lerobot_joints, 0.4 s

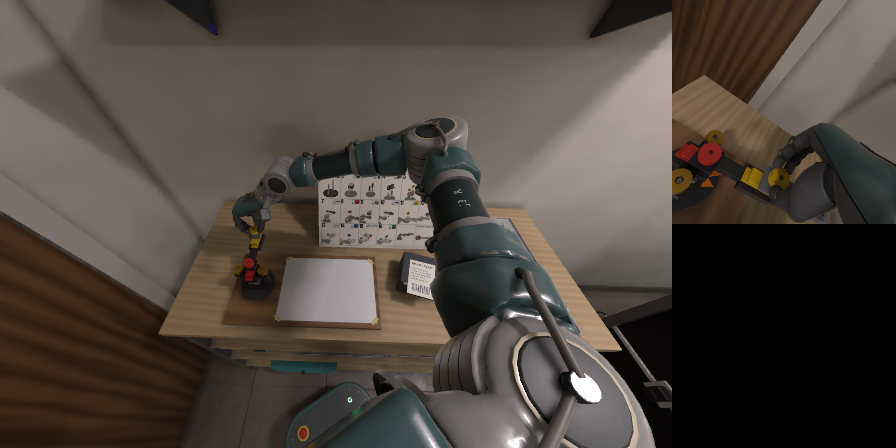R joints 91 38 -109 91 94 -31 -6, 596 -28 182, 4 5 -100, 56 83 7, 18, tips 15 31 124, 24 63 126, 6 65 125, -9 41 57, -21 41 52. Torso joints 777. Base. Head -29 50. Camera 120 -40 694, 56 -31 -77, -49 -87 0
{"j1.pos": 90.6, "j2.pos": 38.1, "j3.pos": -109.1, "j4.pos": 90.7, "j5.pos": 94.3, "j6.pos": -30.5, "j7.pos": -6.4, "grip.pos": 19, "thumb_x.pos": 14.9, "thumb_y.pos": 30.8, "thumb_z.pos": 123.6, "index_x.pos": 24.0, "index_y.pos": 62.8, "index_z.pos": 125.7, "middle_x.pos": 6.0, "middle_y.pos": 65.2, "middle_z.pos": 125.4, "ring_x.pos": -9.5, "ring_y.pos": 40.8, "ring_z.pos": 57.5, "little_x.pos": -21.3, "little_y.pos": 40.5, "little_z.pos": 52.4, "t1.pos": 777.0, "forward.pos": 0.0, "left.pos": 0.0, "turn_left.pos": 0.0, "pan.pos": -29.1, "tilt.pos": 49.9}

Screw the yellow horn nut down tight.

{"j1.pos": 90.2, "j2.pos": 38.0, "j3.pos": -108.8, "j4.pos": 99.4, "j5.pos": 55.3, "j6.pos": -39.3, "j7.pos": 49.5, "grip.pos": 4, "thumb_x.pos": 15.9, "thumb_y.pos": 42.0, "thumb_z.pos": 120.7, "index_x.pos": 22.1, "index_y.pos": 53.2, "index_z.pos": 122.7, "middle_x.pos": 5.6, "middle_y.pos": 57.3, "middle_z.pos": 122.5, "ring_x.pos": -10.5, "ring_y.pos": 41.7, "ring_z.pos": 56.8, "little_x.pos": -21.5, "little_y.pos": 42.2, "little_z.pos": 50.8, "t1.pos": 776.5, "forward.pos": 0.2, "left.pos": 0.0, "turn_left.pos": 0.0, "pan.pos": -29.0, "tilt.pos": 50.0}
